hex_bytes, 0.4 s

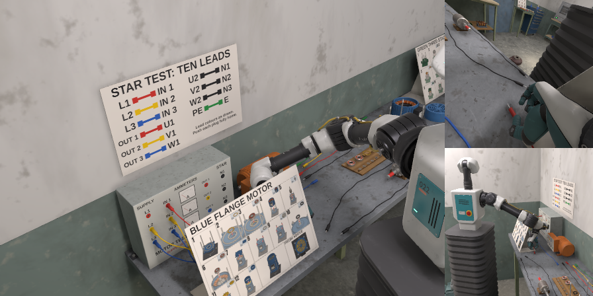R 176 970 1084, 10 96 27, 89 4 -45, 12, tips 18 28 107, 18 66 108, 6 44 74, -10 40 66, -22 39 59. Base. Camera 1004, -5 52 85, 100 9 0

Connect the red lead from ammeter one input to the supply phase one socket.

7ED80C839800800800DF1800800800800800800800800800800800800800800800800800800
